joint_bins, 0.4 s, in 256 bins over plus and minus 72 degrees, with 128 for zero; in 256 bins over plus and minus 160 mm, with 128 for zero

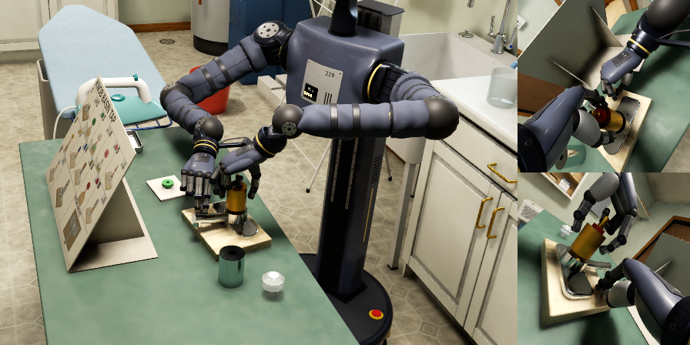R joints 59 27 -70 102 21 -43 46, 604 49 35, 42 32 -85, 67 53 52, 0, tips 16 48 121, 24 51 126, 6 51 125, -10 41 63, -21 40 57. L joints 109 44 -108 96 105 -48 -3, 574 130 106, 0 0 -100, -63 78 0, 50, tips 15 -15 125, 24 -79 125, 6 -79 125, -10 -40 66, -21 -39 59. Torso joints 629. Camera 1540 1027 919, -66 -57 -50, -68 73 6

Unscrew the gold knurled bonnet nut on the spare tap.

128 128 128 128 128 128 128 0 128 128 128 128 128 128 128 128 128 128 128 128 128 128 128 110 116 150 94 163 87 36 131 128 128 128 128 128 128 128 128 128 128 128 128 128 128 128 128
